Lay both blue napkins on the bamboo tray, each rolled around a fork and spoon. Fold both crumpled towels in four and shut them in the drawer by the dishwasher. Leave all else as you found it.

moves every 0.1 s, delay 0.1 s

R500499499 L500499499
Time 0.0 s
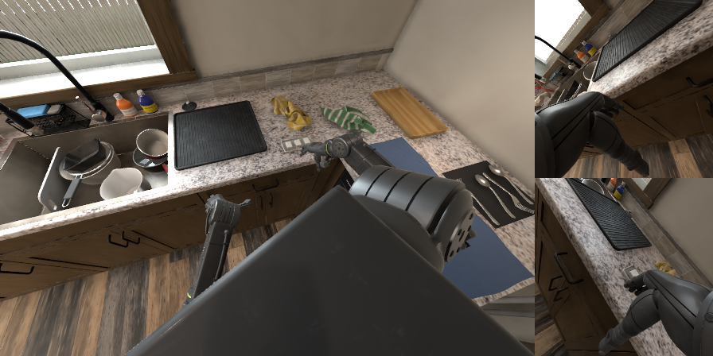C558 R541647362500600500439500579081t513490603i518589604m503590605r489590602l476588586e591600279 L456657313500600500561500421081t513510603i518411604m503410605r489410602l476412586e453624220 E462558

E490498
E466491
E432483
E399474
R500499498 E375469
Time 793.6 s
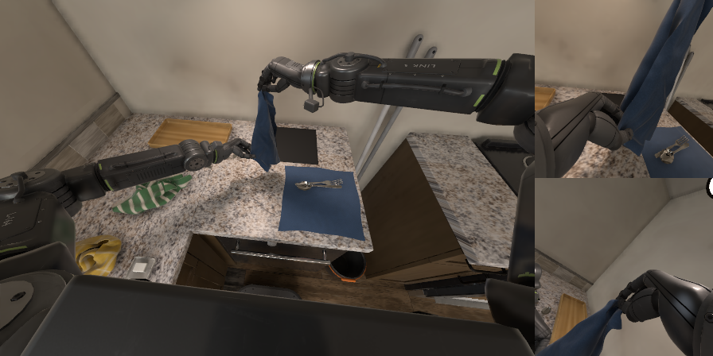C555 R495561364446576535436435542000t515545600i519550606m502543604r490541603l476542592e590529292 L485614355584554491489500401000t513465602i517454604m503454603r489455603l476453592e390573289 E506554

Lt505474485i500518491m500505498r500502500l500502500
Li499519491l500502500
Lt504474484i499520491m501505498r500502500l500502500
Lt504473484r500502500l500502500
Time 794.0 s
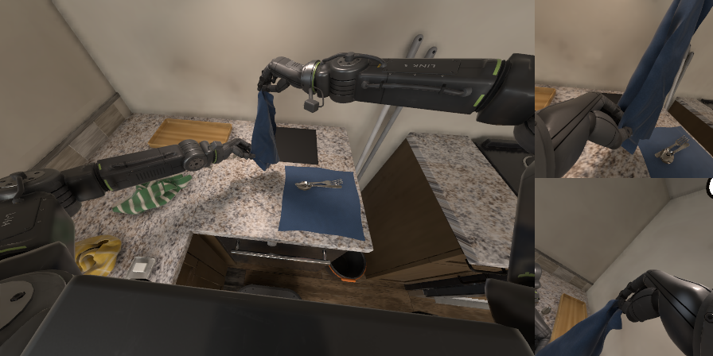C555 R495561364446576535436435542000t515545600i519550606m502543604r490541603l476542592e590529292 L484614355584554491489500401000t513464602i518454605m503457602r489457602l476456592e390573289 E506554

Lm501505498
Li499521490
Lt505472483m500506498r500501500l501501500
hold
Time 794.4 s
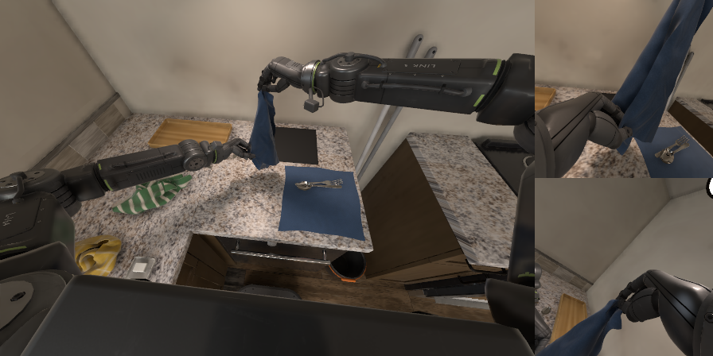C555 R495561364446576535436435542000t515545600i519550606m502543604r490541603l476542592e590529292 L484614355584554491489500401000t513464602i517454605m504457603r489459603l476457592e390573289 E506554

Li499521490r500501500l500501500
Lt505471483i498522490m500506497l500501500
Lr500501500l500501500
Lt505470482r500501500l500501500
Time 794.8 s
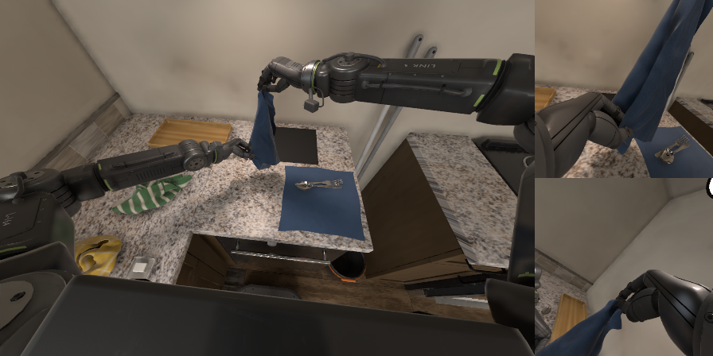C555 R495561364446576535436435542000t515545600i519550606m502543604r490541603l476542592e590529292 L484614355584554491489500401000t513465603i518455606m503458603r489460603l477458592e390573289 E506554

Li497522489m501506497r500502500l500502500
Lt504471483i497523489
hold
Lm500507497
Lt504471482i497524488
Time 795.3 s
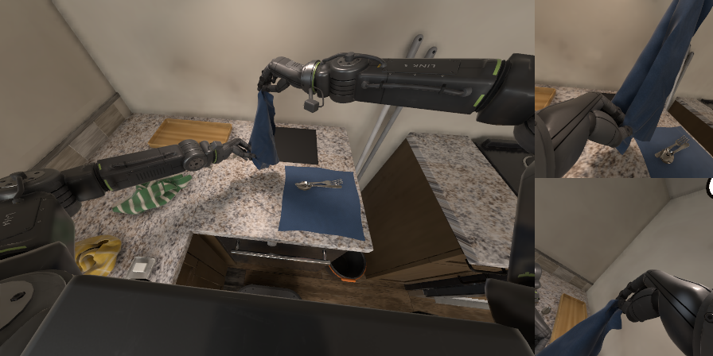C555 R495561364446576535436435542000t515545600i519550606m502543604r490541603l476542592e590529292 L484614355584554491489500401000t513463603i518454607m504458604r489462603l477461592e390573289 E506554

L498499499501500501500
R501500498501501499500 L493497499503501503500t505470481
R501501498501503499500 L486495500505501506500
R502502497501506499500 L479493500507501509500m500507496
R502503496500507500500 L475492501509501510500
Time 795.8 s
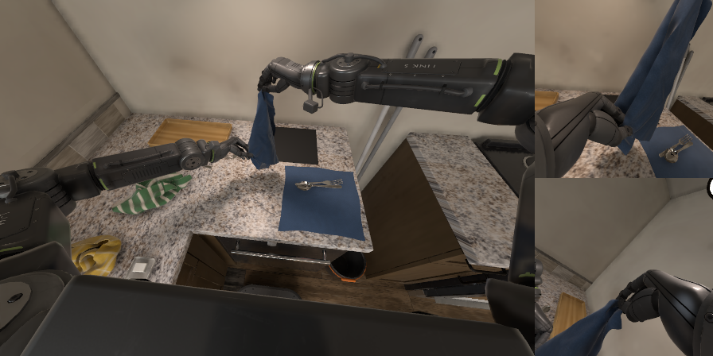C555 R495561364447576537437435543000t515545600i519550606m502543604r490541603l476542592e590529292 L481613356582557492489503401000t513463603i518454606m504458604r489462603l477461592e388571288 E506554

R502504496500508500500 L474490501510502511500
R502504496500507500500 L475489502510502511500
R502504497500507500500 L476488502510501511500e490484492
R502504497500508500500 L477488502510500511500i497525488
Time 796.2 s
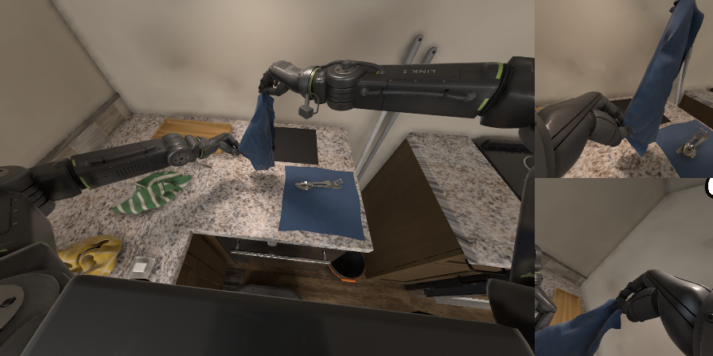C555 R496563363450576541441435548000t515545600i519550606m502543604r490541603l476542592e591529292 L472610357574568498486513402000t513463603i518454607m502459603r489462603l477461592e384567285 E506554

R502503497500508500500e498496500 L478487502511500511500
R502503496500508500500 L479486502511500511500
R502503496500508500500 L479485502511500511500m502506497
R502503496500508500500 L480483502510499510500
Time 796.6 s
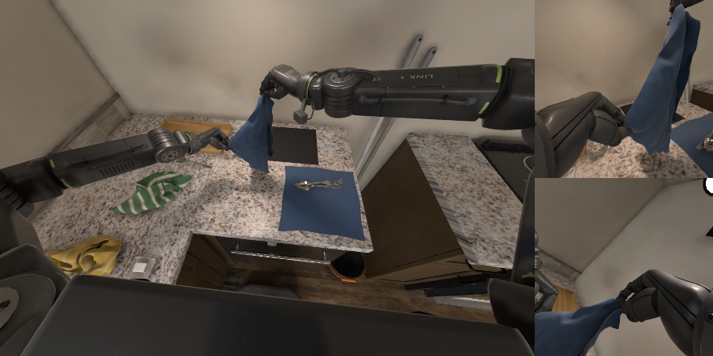C555 R496564363454576545445436553000t515545600i519550607m502543604r490541603l476542592e591528291 L464607358565576507484523404000t513463603i518454607m503460603r489462603l477461592e381563281 E506554

R502504497500508500500 L481482502510499510500
R503504497500508500500 L483482502511499510500m500507496
R503504497500508500500 L484481502511499510500
R503503497500509500500 L485480502511499510500
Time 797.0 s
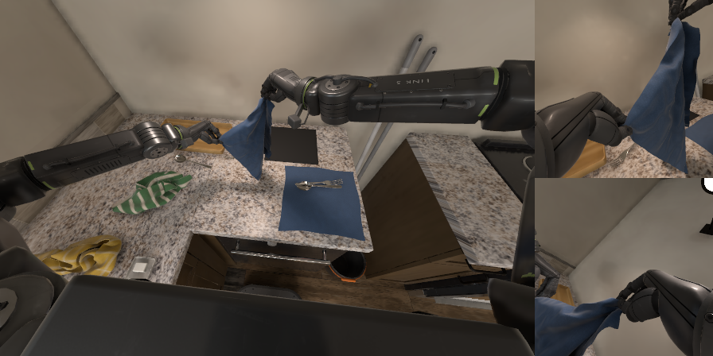C555 R497566362459576549450436558000t515545599i519550607m502543604r490541603l476542592e591528291 L457601360555582517481532407000t513463603i519454607m505459604r489462603l477461592e378560277 E506554

R502504497500509500500 L486479502511498510500
R502504497500509500500 L487478502512498510500
R502504497500508500500 L487477502512497509500
R502503497500508500500 L489476503512497509500
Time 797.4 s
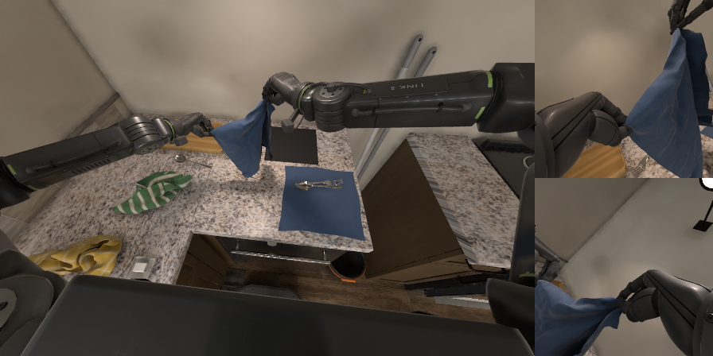C555 R498567362464576553457436563000t515545599i519550607m502543604r490541603l476542592e590528292 L452594362545584529479542412000t514463603i519454607m505458604r489462603l477461592e376558274 E506554

R502503496500508499500 L491475503512496509500
R502504496500508499500 L494474502512496509500
R503504496500509500500e492499504 L496473502512496508500
R503504497500509500500e492499504 L497472502511496508500
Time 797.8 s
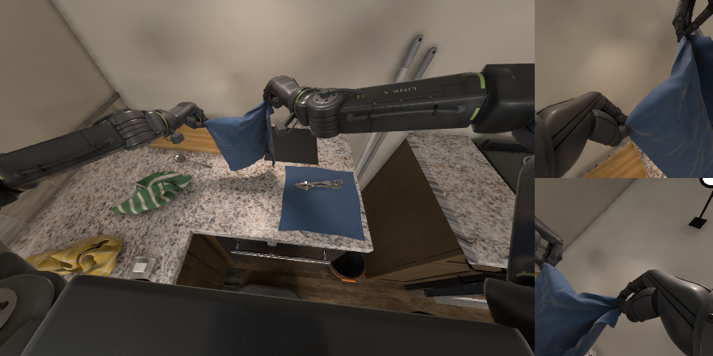C555 R498569361469577556462436567000t515545599i519550607m502543604r490541603l476542592e588528293 L448586363535584542478551417000t514463603i519454607m505458604r489462603l477461592e375557272 E506554

R503504497500509500500e492499504 L497471503512495508500
R502504497500508500500e491500505 L498472503511495508500
R502503497501507500500 L499474502511495507500
R502502498501506500500 L501477502509496505500
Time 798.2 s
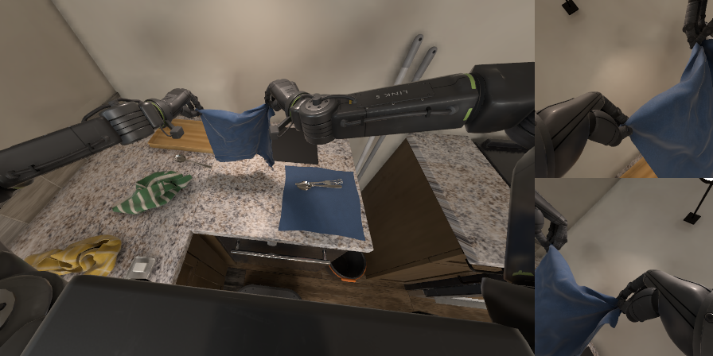C555 R499570361475577559469436570000t515546599i519550607m502543604r490541603l476542592e586528294 L447577365525580555477559423000t514463603i519454607m505458604r489462603l477461592e375556272 E506554

R502502498500505500500 L502482501507497504500
R501501498 L502487500
R501500498500502500500
hold
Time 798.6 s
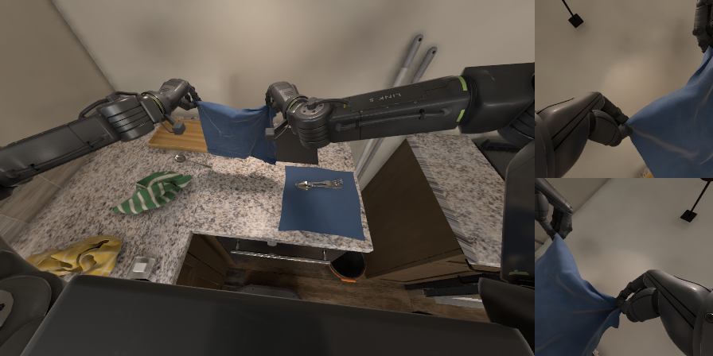C555 R499571361478577560473436572000t515546599i519550607m502542604r490541603l476542592e584528295 L447571366519577561477564427000t514462603i519454607m505458604r489462603l477461592e375556273 E506554

L501499499501500500500
hold
hold
hold
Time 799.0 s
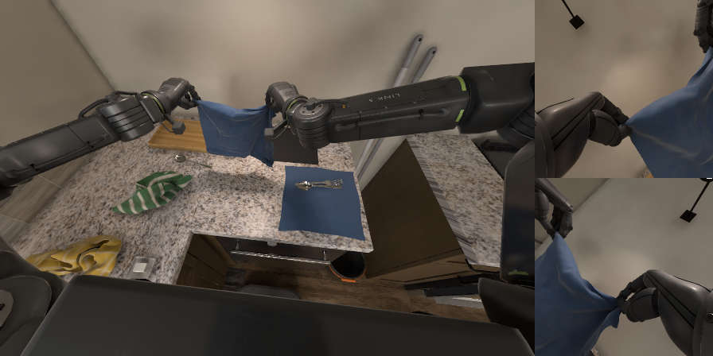C555 R499571361479577561473436572000t515546599i519550607m502542604r490541603l476542592e584528295 L447571366519576562477564427000t514462603i519454607m505458604r489462603l477461592e375556273 E506554

hold
hold
L502499498
hold
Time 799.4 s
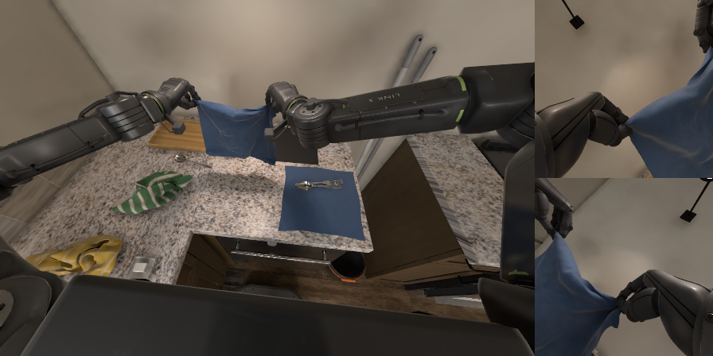C555 R499571361479577561473436572000t515546599i519550607m502542604r490541603l476542592e584528295 L447571366519576562477565427000t514462603i519454607m505458604r489462603l477461592e375556273 E506554

hold
hold
hold
hold
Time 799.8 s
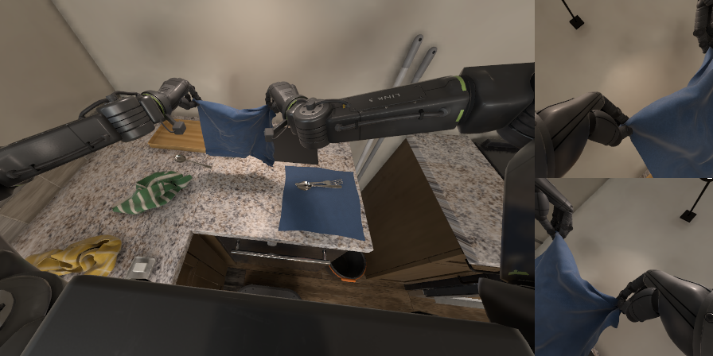C555 R500571361479577561473436572000t515546599i519550607m502542604r490541603l476542592e584528295 L447571366519576562477565427000t514462603i519454607m505458604r489462603l477461592e375556273 E506554

hold
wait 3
L501501499
R502500498500502500500 L500503499
R503500498500504500500 L499505498500499501500
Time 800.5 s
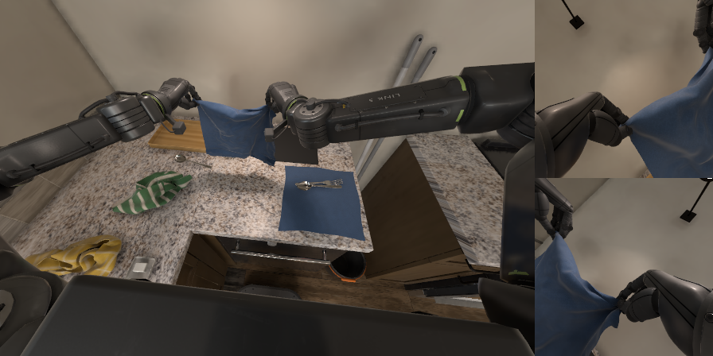C555 R500571361479577561473436572000t515546599i519550607m502542604r490541603l476542592e584528295 L447571366519576562477565427000t514462603i519454607m505458604r489462603l477461592e375556273 E506554

R503500497500505501500 L498505498
R503499497500505501500 L497505498500498500500
R503499497500504500500 L497505498
R503499498500504500500 L497506498
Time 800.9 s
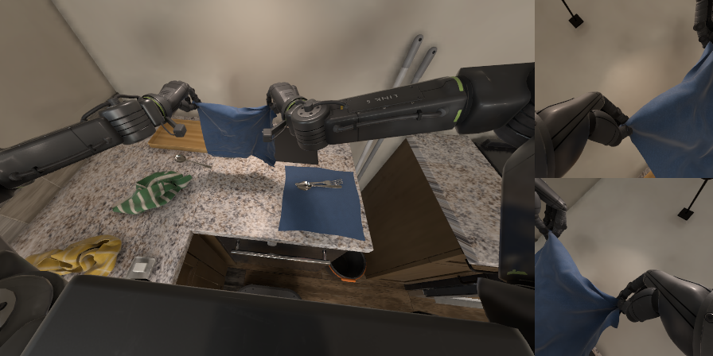C555 R500571360481576562477436573000t515546599i519550607m502542604r490541603l476542592e583528296 L446573366518577562478564427000t514462603i519454607m505459604r489462603l477461592e375556272 E506554

R503499498500505500500 L498506498500499500500
R503499498500505500500 L498506499
R503500497500505500500 L497506499500499501500
R503500497500505500500 L497505498500499501500
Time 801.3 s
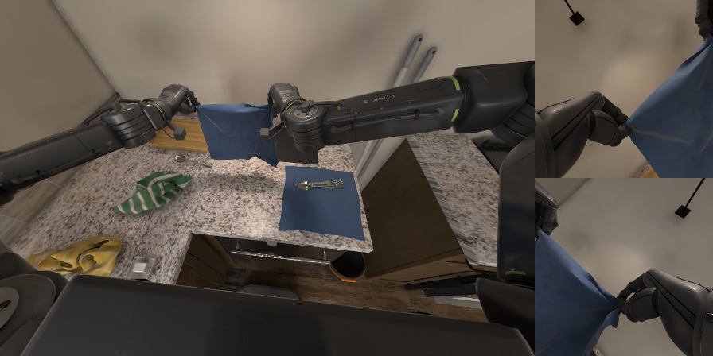C555 R501571360484577562481436574000t515546599i519550607m503541603r490541603l476542592e582528296 L445575366518577562479564426000t514462603i519454607m505459604r489462603l477461592e375557272 E506554

R503500497500505500500 L497505498500498500500
R503499498500505500500e494498502 L498505498
R503499498500505500500e496496501 L497505499
R503499498500504500500 L497505499500499500500
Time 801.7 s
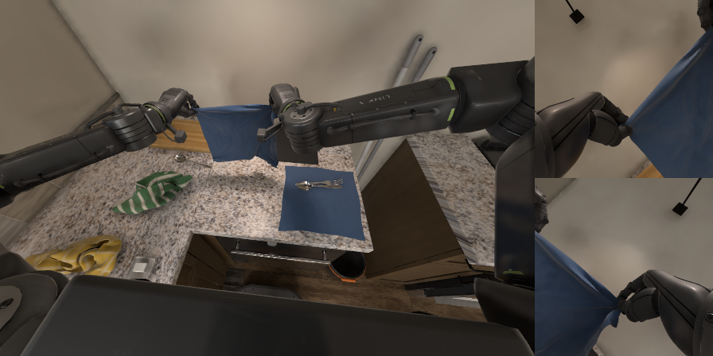C555 R502571360488577563485436575000t515546599i519551607m503541603r490541603l476542592e581528297 L443577366517577562480564426000t514462603i519454607m505458604r489462603l477461592e375557271 E506554

R501499499500500500500 L501498499500500500500
Rr500499500
hold
hold
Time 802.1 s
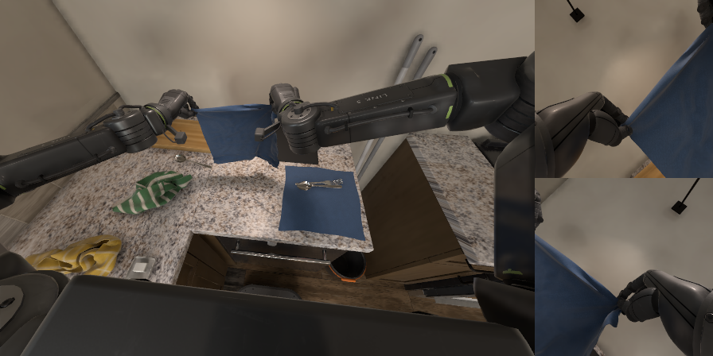C555 R502571360489577563486436576000t515546599i519551607m503540603r490540603l476542592e580527297 L443578366517577562480564426000t514462603i519454607m505459604r489462603l477461592e375557271 E506554

hold
hold
hold
hold
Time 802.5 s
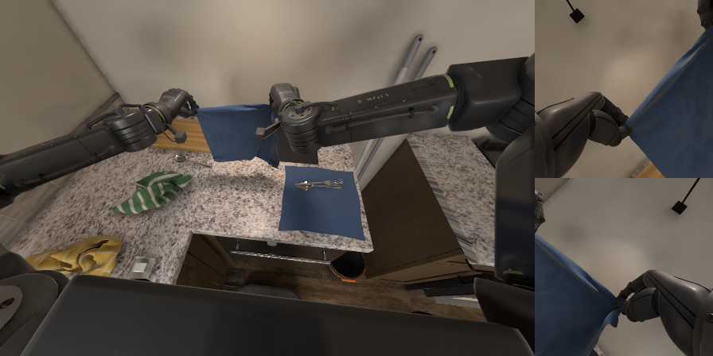C555 R502571360488577563486436575000t515546599i519551607m503540603r490540603l476542592e580527297 L443578366517577562480564426000t514462603i519454607m505459604r489462603l477461592e375557271 E506554

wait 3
R501499498500501500500
R501499498501502500500 B498500500
B491500500
B479500500
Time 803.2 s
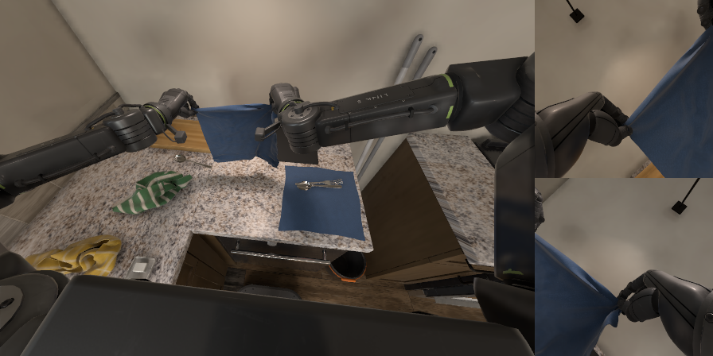C555 R502571360489577563486436576000t515546599i519551607m503540603r490540603l476542592e580527297 L443578366517577562480564426000t514462603i519454607m505459604r489462603l477461592e375557271 E506554

B465500500
B453501499
L500496492501499500500 B444501499
R501498495500500501500 B437501499
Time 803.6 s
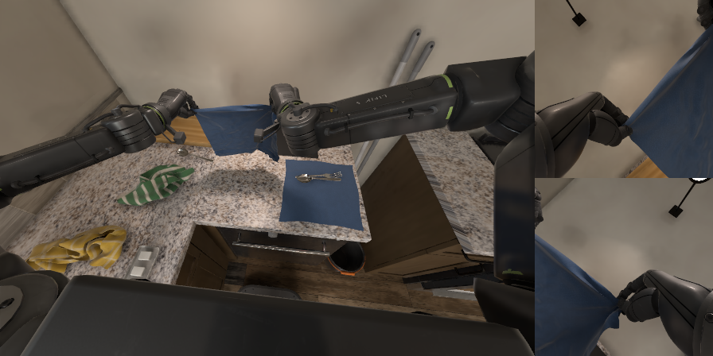C555 R502571358489577564487436575000t515546599i519551607m503540603r490540603l476542592e579526295 L443578364517577562480564426000t514462603i519454607m505459604r489462603l477461592e374557268 E506554

R501500500 B433500500
B432500500
B433500500
B437501499
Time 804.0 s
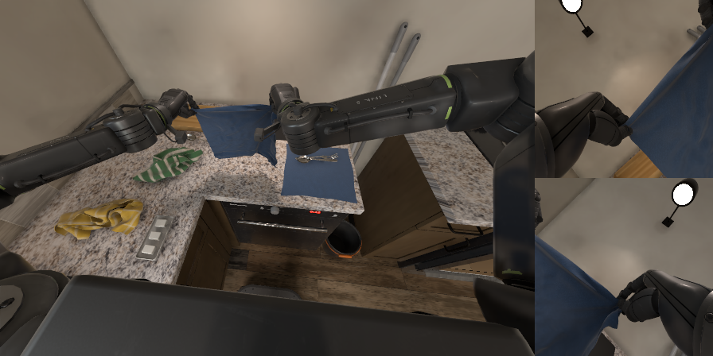C555 R502571360489576564487436575000t515546599i519551607m503540603r490540603l476542592e580527298 L443577366516576562481564426000t514462603i519454607m505459604r489462603l477461592e375558271 E506554

L501499499 B444501499
B453500500
B464500500
B477500500
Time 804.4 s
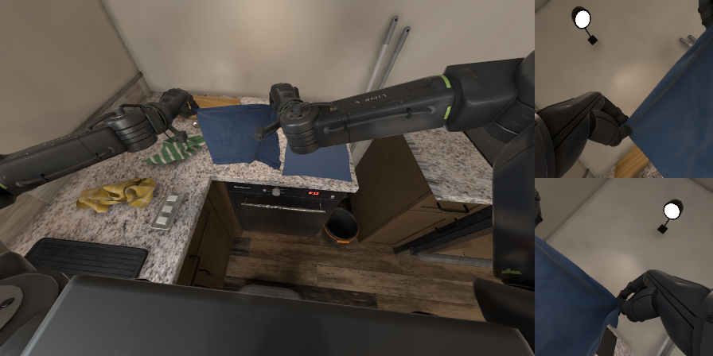C554 R502571361489576564487435575000t515546599i519551607m503540603r490540603l476542592e580527299 L443577367516576563481565426000t514462603i519454607m505459604r489462603l477461592e375558273 E506554

hold
hold
hold
hold
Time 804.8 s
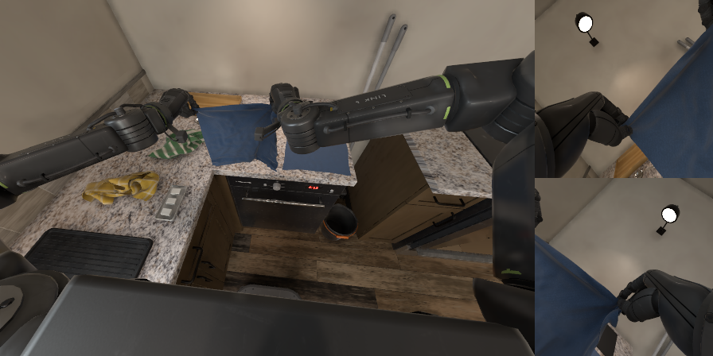C554 R502571361489576564487435575000t515546599i519551607m503540603r490540603l476542592e580527299 L443577367516576562481565426000t514462603i519454607m505459604r489462603l477461592e375558273 E506554

hold
hold
hold
hold
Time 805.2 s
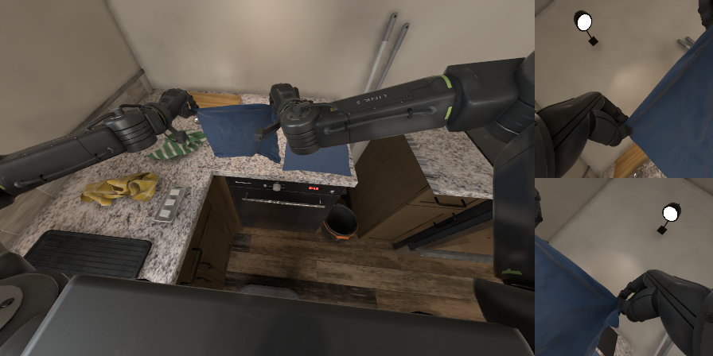C555 R502571360489576563487436575000t515546599i519551607m503540603r490540603l476542592e580527297 L443577366516576562481564426000t514462603i519454607m505459604r489462603l477461592e375557271 E506554

hold
hold
hold
hold
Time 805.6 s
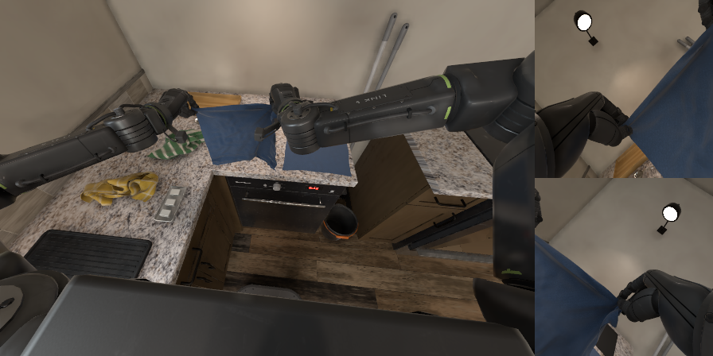C555 R502571360489577563487436576000t515546599i519551607m503540603r490540603l476542592e580527297 L443578366516577562481564426000t514462603i519454607m505459604r489462603l477461592e375558271 E506554

hold
hold
hold
hold
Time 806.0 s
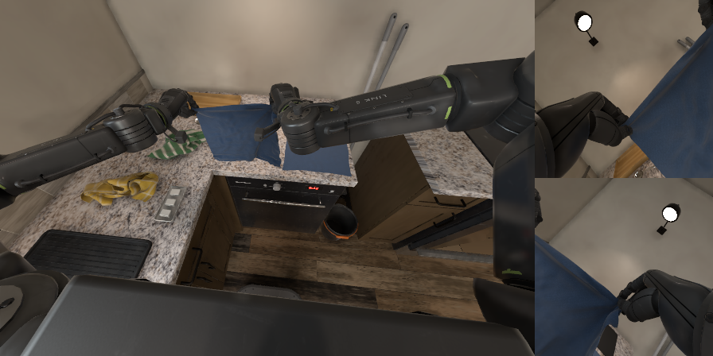C555 R502571360489576563487436575000t515546599i519551607m503540603r490540603l476542592e580527297 L443577366516576562481564426000t514462603i519454607m505459604r489462603l477461592e375558271 E506554

hold
hold
hold
R501501498 L501500498
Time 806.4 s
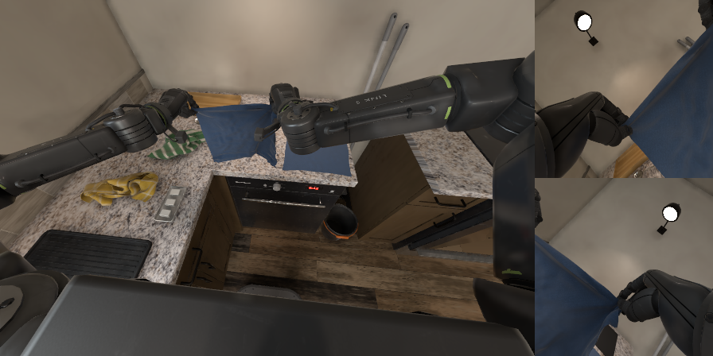C555 R502571360489577563487436575000t515546599i519551607m503540603r490540603l476542592e580527297 L443577366516577562481564426000t514462603i519454607m505459604r489462603l477461592e375558271 E506554

R501507497499500500500 L501507497499500500500
R501517494498501500500 L502516495498500501500
R502529491496501499500 L502529492497500501500
R502540488495501499500e496518507 L503539489495500501500
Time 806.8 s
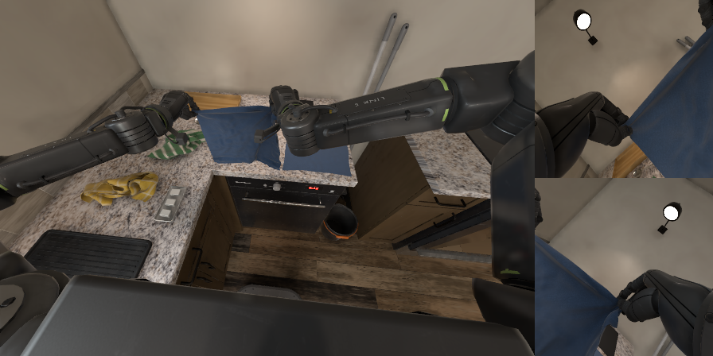C555 R502573359489577563487436576000t515546599i519551607m503540603r490540603l476542592e580528298 L443580365516577562481564425000t514462603i519454607m505459604r489462603l477461592e375558271 E506554

R501546488494501499500e494521508 L502546488494500501500
R501548488494501499500e493522508 L502548488494500502500
R501549490493501499500e492526508 L502549490493500502500
R501549492493501499500e494526507 L502549492493500502500
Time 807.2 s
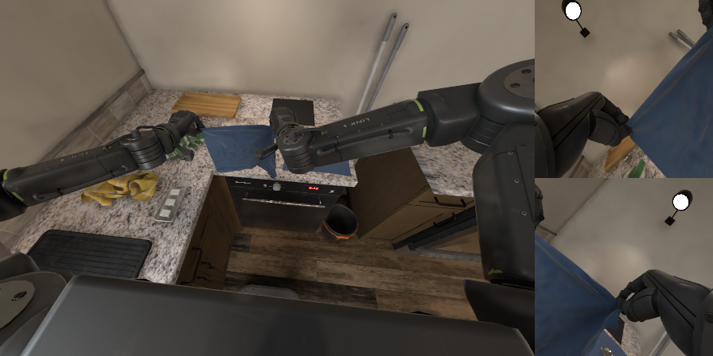C555 R502587356491581558488441580000t515546599i519551607m503540603r490540603l476542592e578535300 L444594362515581557480559422000t514462603i519454607m505459604r489462603l477461592e375561270 E506554

R501550495493501499500e491527507 L502549494493500502500
R501549498493500499500e491526506 L501549495493500502500
R501550499492500498500e491527505 L501549496492500502500
R501549499491500499500e492526504 L501549497492500503500
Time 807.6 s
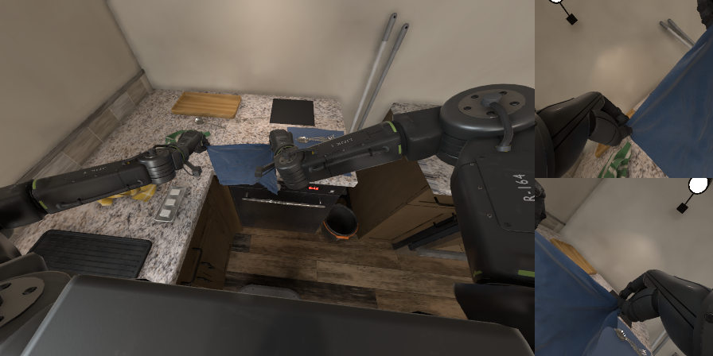C555 R502605354492585551488448584000t515546599i519551607m503540603r490540603l476542592e575544303 L444611360513585550479552417000t514462603i519454607m505459604r489462603l477461592e377566272 E506554

R501550499491500499500e491526503 L501549497491500503500
R501548499491500499500e492525502 L501548498491500503500
R501545500492500499500e490522502 L501544498491500502500
R501540499492500499500 L501540499492500502500
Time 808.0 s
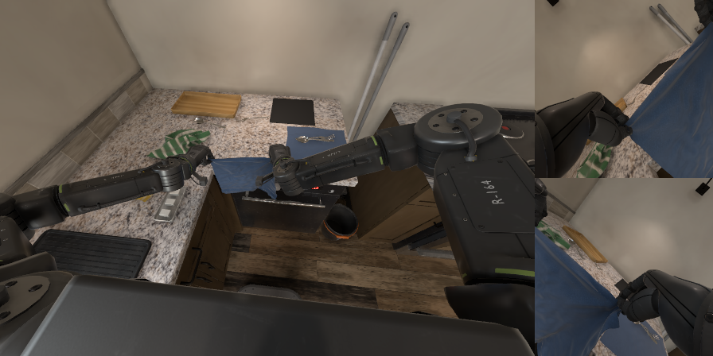C555 R502621354493590542487457589000t515546599i519551607m503540602r490540603l476542592e572552304 L444627359511590542477543413000t514462603i519454607m505459604r489462603l477461592e379571275 E506554

R502532499494500499500 L501532499494500502500
R501523498495500499500 L501523499496500502500
R501513499 L501513498
hold
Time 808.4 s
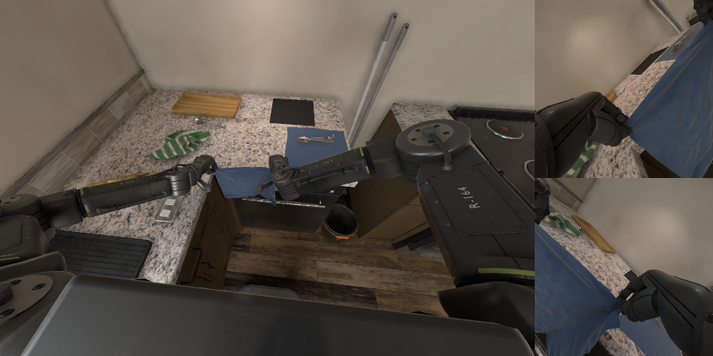C555 R502634354495593535486464592000t515546599i519551607m503540602r490540603l476542592e570559304 L444640359509593534476536410000t514462603i519454607m505459604r489462603l477461592e383576277 E506554

L501501498499500500500
hold
hold
hold
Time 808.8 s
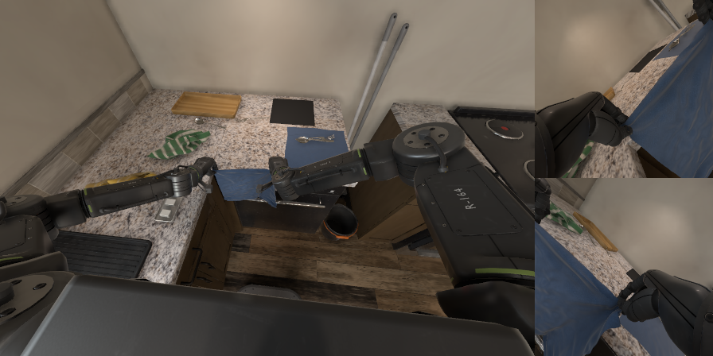C555 R502635354495594534486466593000t515546599i519551607m503540602r490540603l476542592e569560304 L444642359509594533476534409000t514462603i519454607m505459604r489462603l477461592e383577278 E506554

hold
hold
L500498500
R501500500
